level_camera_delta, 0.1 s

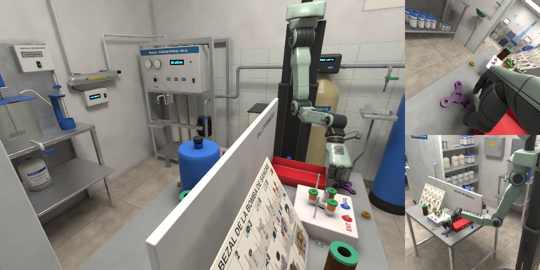R 563 548 725, 1 100 0, -31 0 -95, 15, tips 22 32 129, 23 80 130, 8 52 89, -13 48 80. Base. Camera 576, -2 38 92, 100 5 0

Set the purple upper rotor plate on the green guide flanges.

R505512499500507500499t500499500i500500500m499500500r500500500 B500500500
